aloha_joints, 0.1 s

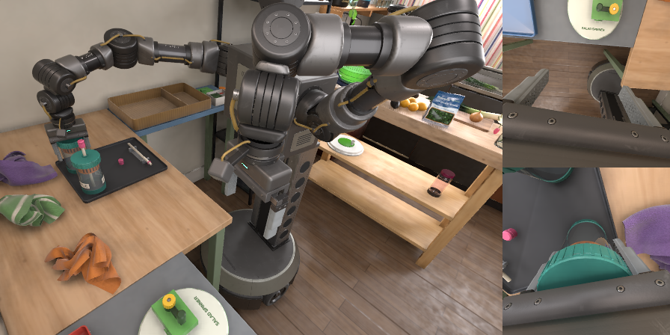R joints 97 22 -116 53 -75 19 32, 657 -322 70, 0 0 -100, 100 0 0, 80. L joints -25 140 35 104 -75 42 137, 460 402 341, 0 0 -100, 0 -100 0, 110. Torso joints 661. Base. Camera 702 651 698, -54 -58 -61, -79 60 13
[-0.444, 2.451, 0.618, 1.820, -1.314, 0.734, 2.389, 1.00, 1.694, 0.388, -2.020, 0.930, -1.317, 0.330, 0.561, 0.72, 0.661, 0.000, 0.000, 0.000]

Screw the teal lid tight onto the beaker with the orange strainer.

[-0.446, 2.452, 0.618, 1.819, -1.313, 0.734, 2.389, 1.00, 1.690, 0.389, -2.020, 0.929, -1.314, 0.329, 0.561, 0.82, 0.661, 0.000, 0.000, 0.000]
